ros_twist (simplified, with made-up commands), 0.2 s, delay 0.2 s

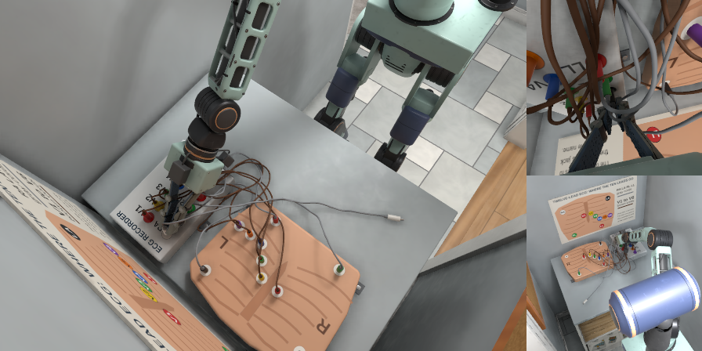R 782 -150 74, 73 -1 -68, 2 100 0, 10. Base. Camera 800 171 828, -28 -28 -92, -61 79 -5

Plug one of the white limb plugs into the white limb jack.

twist: {linear: {x: 0.033, y: 0.001, z: 0.042}, angular: {x: 0.02, y: 0.42, z: 0.01}}
gripper: {position: 0.000}
cmd_vel: {linear: {x: 0.000, y: 0.000}, angular: {z: 0.00}}
